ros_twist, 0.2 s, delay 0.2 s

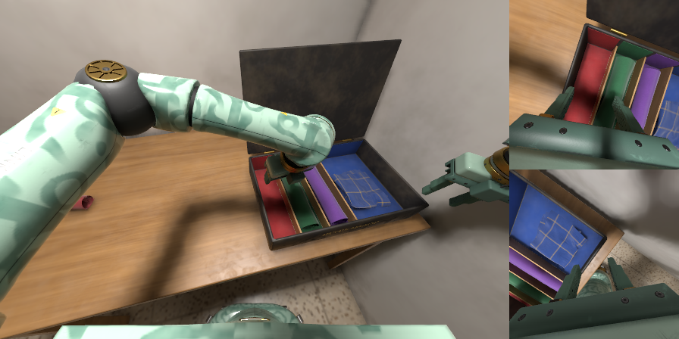R 386 -461 168, 17 0 -99, -50 -86 -8, 49. L 468 -75 139, 33 10 -94, 31 -95 0, 70. Base. Head 0 50. Camera 167 0 530, 64 0 -77, 0 -100 0

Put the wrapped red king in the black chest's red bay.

right_twist: {linear: {x: 0.000, y: 0.000, z: 0.000}, angular: {x: 0.00, y: 0.00, z: 0.00}}
right_gripper: {position: 0.049}
left_twist: {linear: {x: -0.005, y: 0.174, z: 0.020}, angular: {x: -0.01, y: 0.02, z: 0.33}}
left_gripper: {position: 0.070}
cmd_vel: {linear: {x: 0.000, y: 0.000}, angular: {z: 0.00}}
head: {pan: 0.00, tilt: 0.00}
